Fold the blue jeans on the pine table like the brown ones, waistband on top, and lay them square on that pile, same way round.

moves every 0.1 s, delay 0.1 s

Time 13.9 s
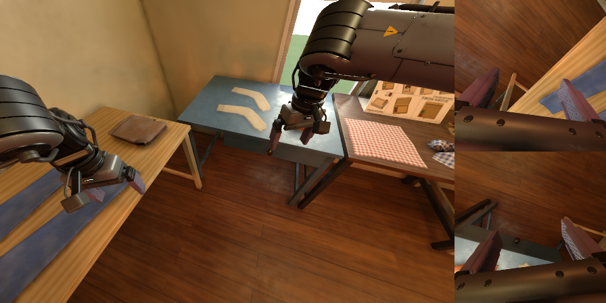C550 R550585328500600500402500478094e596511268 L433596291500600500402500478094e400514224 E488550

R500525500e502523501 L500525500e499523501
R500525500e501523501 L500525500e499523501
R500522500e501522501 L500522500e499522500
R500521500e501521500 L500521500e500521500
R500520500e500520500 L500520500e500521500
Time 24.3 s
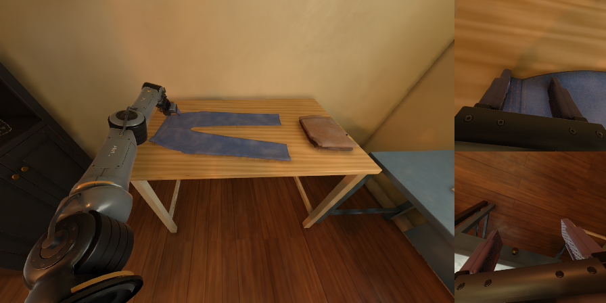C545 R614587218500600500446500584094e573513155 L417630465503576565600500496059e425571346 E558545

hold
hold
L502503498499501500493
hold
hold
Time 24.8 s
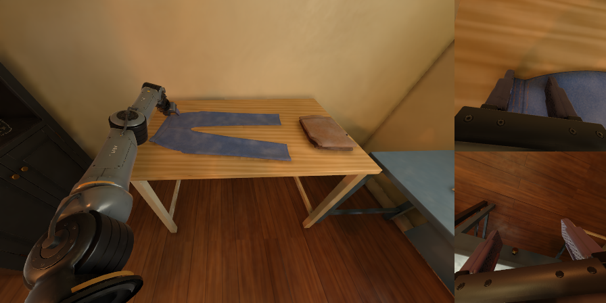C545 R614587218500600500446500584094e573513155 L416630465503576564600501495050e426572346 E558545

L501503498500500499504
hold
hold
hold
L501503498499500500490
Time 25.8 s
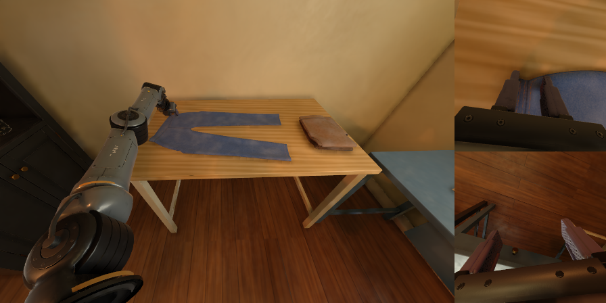C545 R614587218500600500446500584094e573513155 L416630465502576565600501496035e425571345 E558545

hold
hold
L501503499499500499490
L501503499499500499490
L501503498499500500490
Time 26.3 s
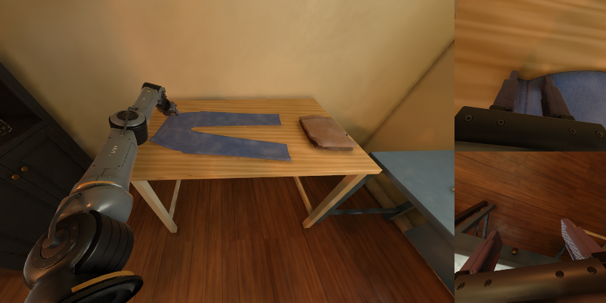C545 R614587218500600500446500584094e573513155 L416630465503576564600500496037e427572346 E558545

hold
hold
hold
L501503498500500499492
hold
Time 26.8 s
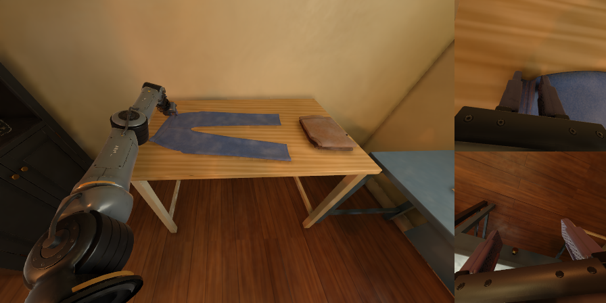C545 R614587218500600500446500584094e573513155 L416630465503576565600500496021e426572346 E558545

L500503498499500500492
hold
L501503498500500500493
L501502498500500500493
R499500499
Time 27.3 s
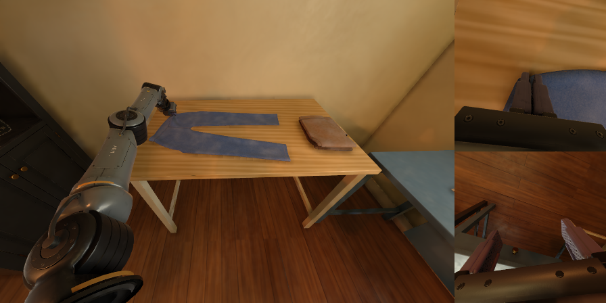C545 R614587218500600500446500584094e573513155 L417629465503576565600500495007e425571346 E558545

L499503499
hold
hold
hold
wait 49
L499497498500500500500
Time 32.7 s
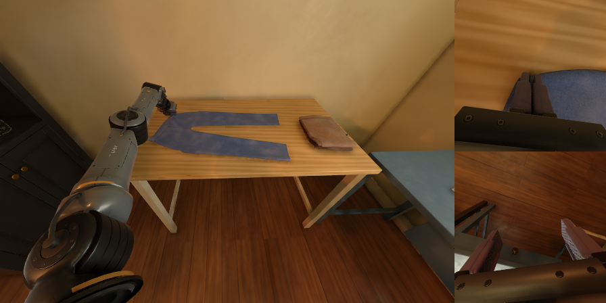C545 R614587218500600500446500584094e573513155 L417629465503576564600500495007e426572346 E558545

L499491498
L498484497501500500500
L499478497502500500500
L499476494502500500500
L499477492502500500500
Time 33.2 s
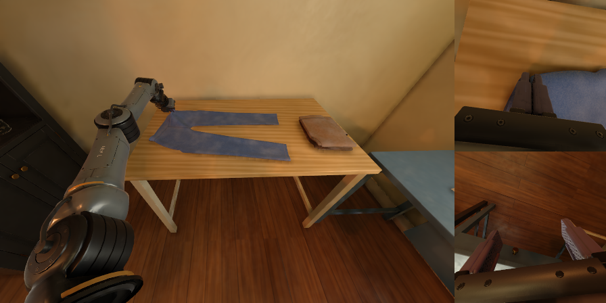C545 R614587218500600500446500584094e573513155 L417620463503575566600500495006e416568343 E558545

L499479490502500500500
L499480489502500500500
L499481487502500500500
L499482486
L499483484502500499500
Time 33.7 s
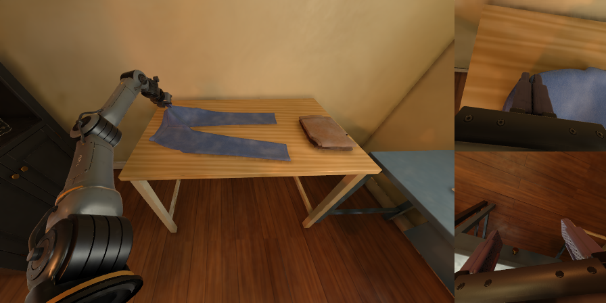C545 R614587218500600500446500584094e573513155 L416609456503573569600500495006e403572337 E558545

L499484483
L498486482502500500500e485516489
L499487481502500500500
L499490480502500500500
L499491479
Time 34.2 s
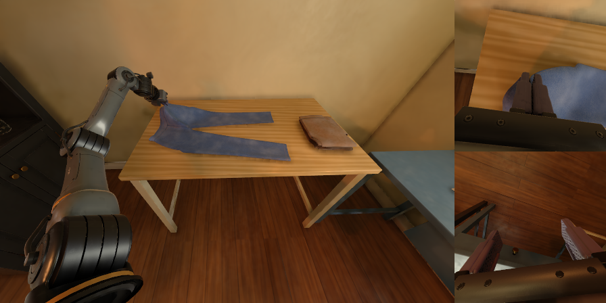C545 R614587218500600500446500584094e573513155 L415601446503569572600500496006e394580330 E558545

L498492478501500500500
L498494478502500500500
L498497477502500500500
L498498477
L498499478501500499500e487509485
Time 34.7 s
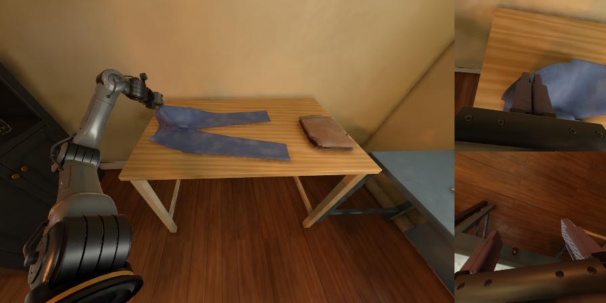C545 R614587218500600500446500584094e573513155 L414598433503567574600500496006e388588323 E558545

L499501479502500499500e485506483
L499502482e487504485
L499502487501500500500e492502490
hold
L500500499
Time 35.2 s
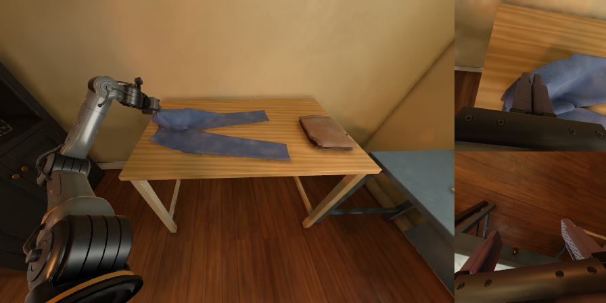C545 R614587218500600500446500584094e573513155 L414599425503565576600500496006e382590316 E558545

hold
hold
hold
hold
L501502497502500500500
L502504494505499500500e490505486
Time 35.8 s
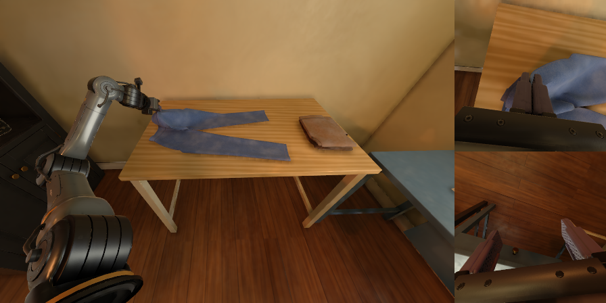C545 R614587218500600500446500584094e573513155 L414599425503564577600500496006e382591315 E558545

L502505490508499500500e485506478
L502504486510498500500
L502503484511498500500
L503503485512498499500
L503504485512498499500
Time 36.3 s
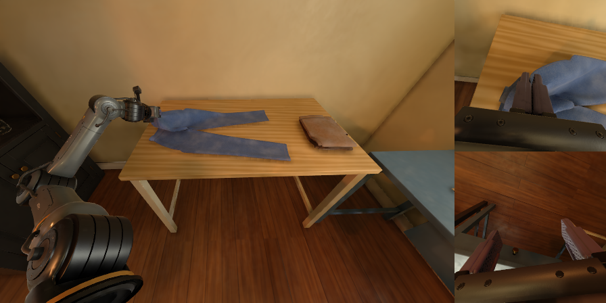C545 R614587218500600500446500584094e573513155 L416601418500549587600500499006e374598301 E558545

L503505485512498500500
L503506485511499500500e495520468
L503507486511499500500
L503508487511498500500e493506470
L503509486511498500500e489494472
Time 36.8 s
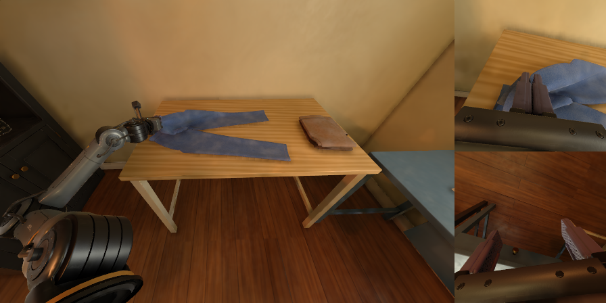C545 R614587218500600500446500584094e573513155 L418605410497530596600500503006e371606285 E558545

L502508487511498500500e489487479
L501508488510498501500e491485487
L501506490508499500500e494488493
L500504493505499500500e497492498
L500502497503499500500e499497500
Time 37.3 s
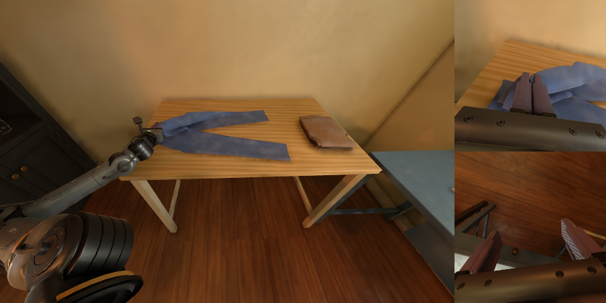C545 R614587218500600500446500584094e573513155 L419609404494515599600500506006e367600278 E558545

Le500498502
hold
hold
hold
hold
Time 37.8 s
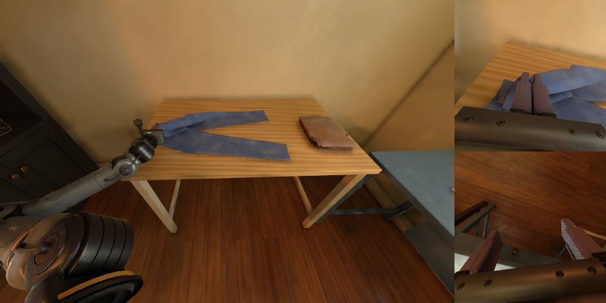C545 R614587218500600500446500584094e573513155 L419609404494514599600500506006e367599278 E558545

L500500500
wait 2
L501500500
B500500501
L502500501
L502500501500501500500 B500500502
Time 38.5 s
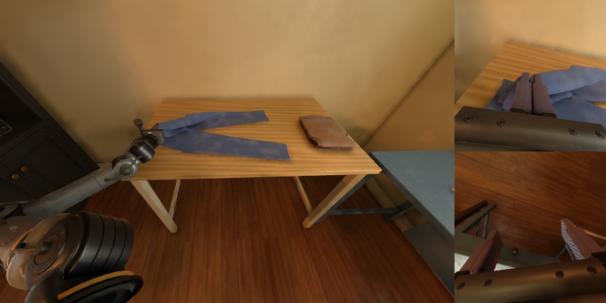C545 R614587218500600500446500584094e573513155 L419609404494514599600500506006e367599279 E558545

L503500501 B500500503
L504500501 B500499503
L505500502500501500500 B500499504
L505500501 B500499504
L506500502500501500500 B500500505
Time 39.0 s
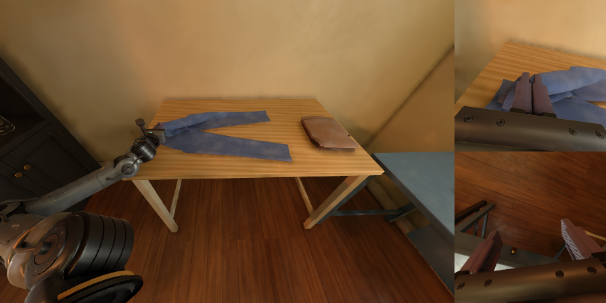C545 R614587218500600500446500584094e573513155 L421609405496514599600500504006e367599280 E558545

L508499503 B501500506
L508499503500501500500e502503505 B501499506
L508500503500501500500 B500499506
L509501502500502500500 B500499507
L510500502 B500499508
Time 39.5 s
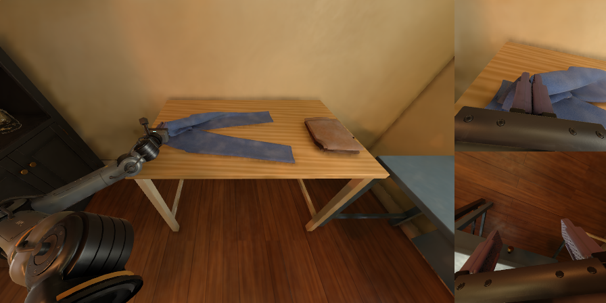C545 R614587218500600500446500584094e573513155 L425609406498514599600500502006e368599283 E558545

L511500504500502500500 B500499509
L512500504 B500499509
L512500503500502500500e504503508 B501498510
L513500503500502500500 B501498510
L515500503500502500500 B500499511
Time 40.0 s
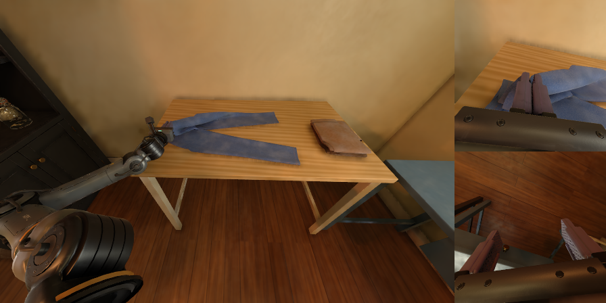C545 R614587218500600500446500584094e573513155 L432609408501513599600500499006e370600288 E558545

L515500504500502500500 B500499512
L514500505500502500500 B501498512
L516500504500503500500e505502511 B501498512
L519500503500503500500e505503510 B500498513
L518500503500503500500 B500498514
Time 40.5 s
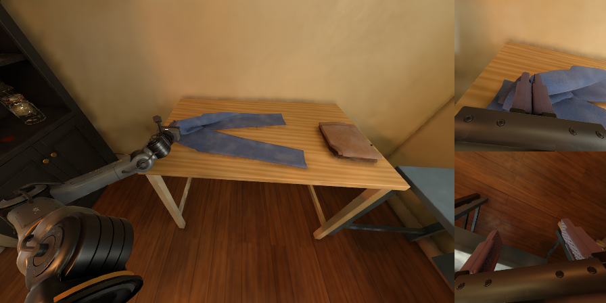C545 R614587218500600500446500584094e573513155 L441609410506513599600500494006e371600294 E558545

L517500504500503500500 B501498514
L518500504500503500500 B501498514
L521500504500503500500e507500514 B501498515
L521500503500503500500e508501514 B500498516
L520500503500503500500e507499513 B500498516
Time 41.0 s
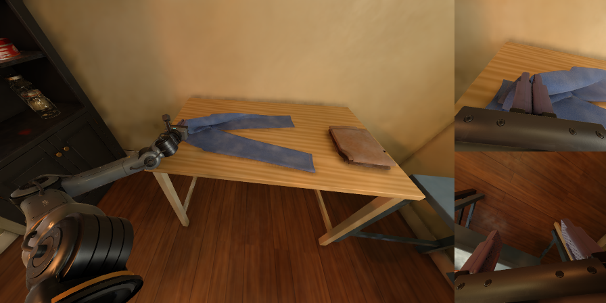C545 R614587218500600500446500584094e573513156 L451609412511513598599500488006e375599302 E558545

L521500503500503500500e508497515 B501498516
L523500503500503500500e509496516 B501498517
L525500503500504500500e509496516 B501498518
L524499502500504500500e509496515 B501498518
L523500501500504500500 B501497518
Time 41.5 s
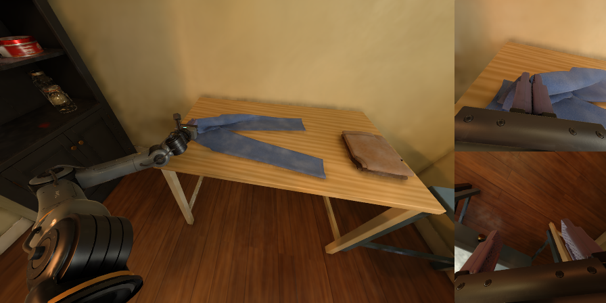C545 R614587218500600500446500584094e573513156 L464609414518513598598500482006e379597310 E558545

L525500502500504500500 B500497519
L527501502499504500500 B500497519
L526500501499504500500e512494516 B501498520
L526499501500503500500e513495516 B501498520
L527500501500504500500 B501497520
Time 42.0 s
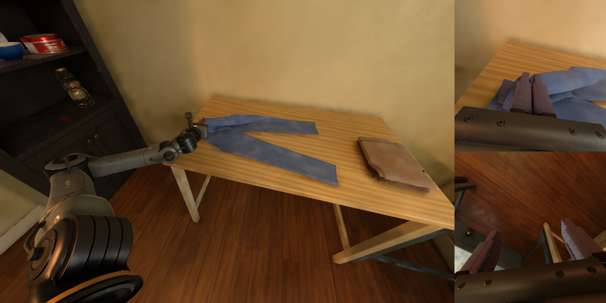C545 R614587218500600500446500584094e573513156 L478610415525514596597500475006e386593320 E558545

L528500499500504500500 B501497520
L528500498500504500500 B501497521
L528500499500504500500 B501497522
L528499500500504500500 B501497522
L530500498500505500500 B501497522
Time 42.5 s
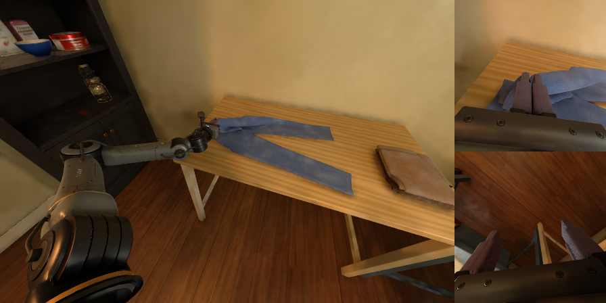C545 R614587218500600500446500584094e573513156 L493609415532514594595500468006e394585329 E558545

L530500497500505500500 B501497522
L529500497500504500500 B501497523
L529499497500504500500 B501497523
L530499496500505500500 B501497523
L531500495500505500500 B501497523
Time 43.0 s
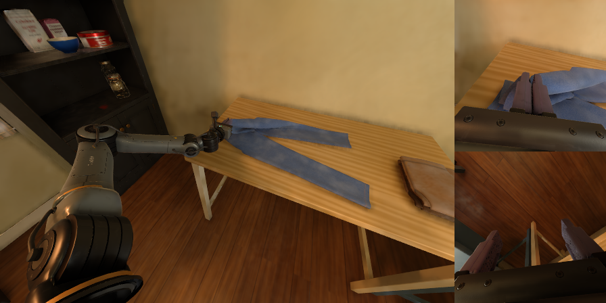C545 R614587218500600500446500584094e573513156 L510609414540513591591500460006e406576338 E558545

L531501494500505500500 B501497524
L531500494500505500500 B501497524
L531500493499504500500e527483509 B501497524
L531499493500504500500e527483509 B501497524
L532499492500505500500e527485507 B501496524
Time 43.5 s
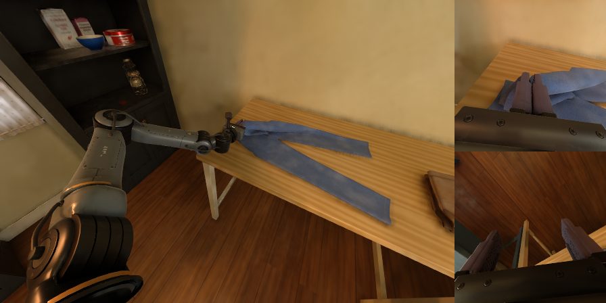C545 R614587218500600500446500584094e573513156 L527609410548513587587500452006e420567344 E558545

L532501491500505500500e527487506 B501496524
L532500490500505500500 B501497525
L531500491500505501500 B501497525
L531499491500505501500 B501497525
L532500489500505500500 B501497525
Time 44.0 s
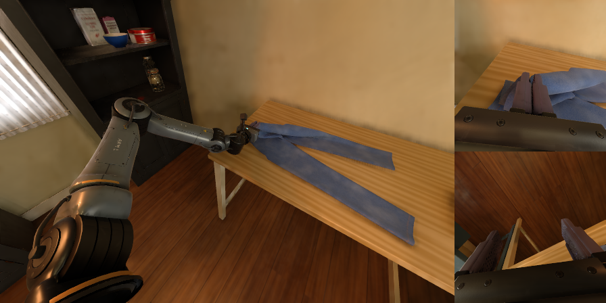C545 R614587218500600500446500584094e573513156 L545609406556513582582500443006e434561346 E558545

L531501487499505500500e526493501 B501497525
L530499487500505500500 B501496525
L531499487500505500500 B501496525
L531501486500505500500 B501497525
L531500485500505500500 B501497525
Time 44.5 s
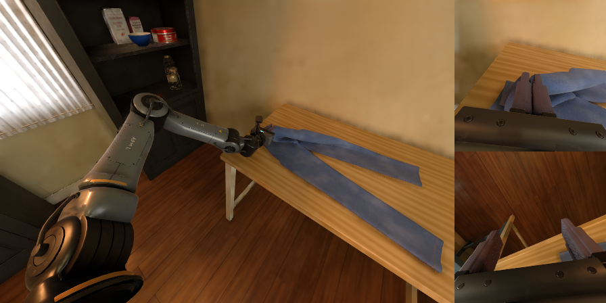C545 R614587218500600500446500584094e573513156 L562609399564513576576500436006e448559347 E558545

L529499486500505500500 B501497526
L529500485500505500500e523497497 B501496526
L529500484500505500500e524497496 B501496525
L530500483500505500500e522499496 B501497525
L529500483500505500500e523500495 B501497525
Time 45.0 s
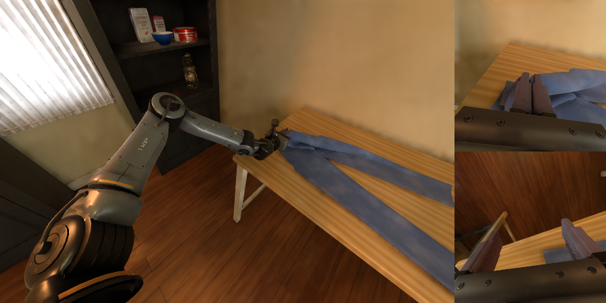C545 R614587218500600500446500584094e573513156 L579609391571513569570500428006e461558345 E558545

L528500484500505500500 B501497525
L528500482500505500500 B501497525
L527500481500505500500 B501496525
L527500480500505500500 B501496524
L526500480500505500500 B501497524
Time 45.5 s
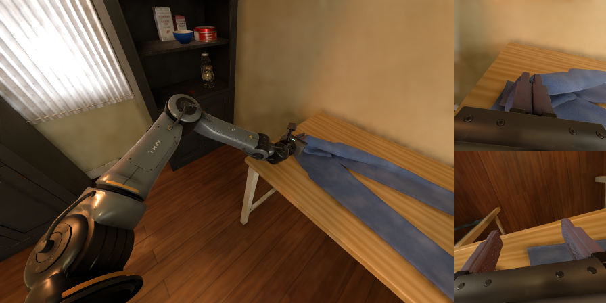C545 R614587218500600500446500584094e573513156 L595609381577513562563500422006e473559342 E558545

L526500481500505500500 B501497524
L525500481500505500500 B501497525
L525500479500504500500 B501497525
L524500479500504500500e519501491 B501497524
L524499479500505500500e519499490 B501497523
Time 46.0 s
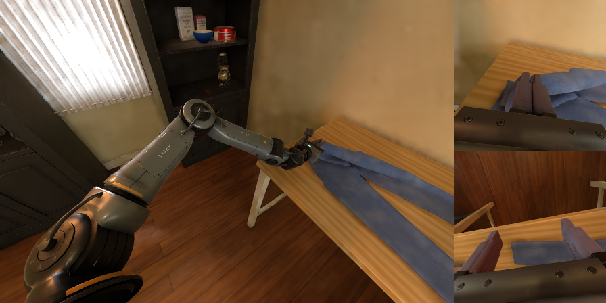C545 R614587218500600500446500584094e573513156 L609609370582513555556500417006e483561338 E558545

L523500479500505500500 B501497523
L522501479500505500500 B501496523
L521500479500504500500 B501496523
L521499478500504500500 B501497523
L521500478500505500500 B501497523
